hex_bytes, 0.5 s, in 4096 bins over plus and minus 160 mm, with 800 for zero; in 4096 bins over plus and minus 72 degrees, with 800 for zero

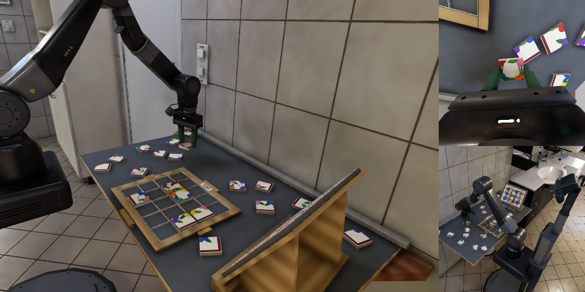R -106 419 987, 0 100 1, -83 0 56, 50. Base. Camera 500, 2 40 92, 100 -4 0

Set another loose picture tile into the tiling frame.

E074B57F980280C8DF95B800800800
